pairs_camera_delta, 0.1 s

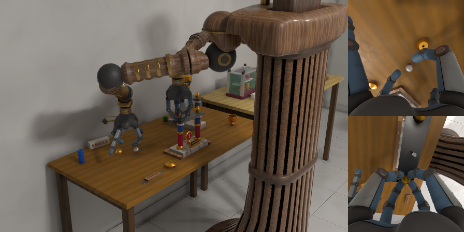R 32 0 2176, 7 90 42, 26 39 -88, 22, tips 0 -21 178, 21 -1 178, 2 20 178, -20 1 179. L -244 149 2201, 1 93 36, -89 -16 44, 49, tips 0 34 165, 146 0 158, 0 -34 164, -145 0 159. Base. Camera 1713, -1 -93 -36

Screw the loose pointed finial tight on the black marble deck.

R: position x=+1 y=+1 z=+0 rotation rx=+0.6 ry=+10.1 rz=+4.6 grip=-15 thumb thumb_x=+0 thumb_y=+14 thumb_z=-8 index index_x=-22 index_y=+1 index_z=-12 middle middle_x=-1 middle_y=-22 middle_z=-13 ring ring_x=+23 ring_y=+0 ring_z=-13 | L: position x=+0 y=+0 z=+0 grip=-1 thumb thumb_x=+0 thumb_y=-1 thumb_z=+0 index index_x=+0 index_y=+0 index_z=+0 middle middle_x=+0 middle_y=+0 middle_z=+0 ring ring_x=-2 ring_y=+0 ring_z=-2 | base forward=+0 left=+0 turn_left=+0.0
